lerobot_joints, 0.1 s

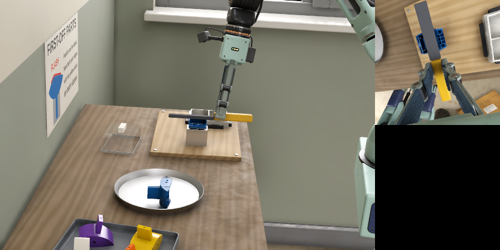R joints 27 38 -28 96 34 62 -79, 415 -312 921, 10 24 -97, 18 -96 -22, 21. Torso joints 345. Base. Camera 215 1124 1427, 18 -92 -36, -98 -21 5
{"j1.pos": 26.8, "j2.pos": 38.0, "j3.pos": -27.5, "j4.pos": 95.9, "j5.pos": 34.3, "j6.pos": 61.9, "j7.pos": -79.5, "grip.pos": 15, "t1.pos": 345.0, "forward.pos": 0.0, "left.pos": 0.0, "turn_left.pos": 0.0}

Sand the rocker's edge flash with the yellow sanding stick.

{"j1.pos": 27.6, "j2.pos": 36.9, "j3.pos": -28.1, "j4.pos": 98.1, "j5.pos": 33.0, "j6.pos": 61.8, "j7.pos": -81.0, "grip.pos": 0, "t1.pos": 344.8, "forward.pos": -0.2, "left.pos": -0.2, "turn_left.pos": 0.0}
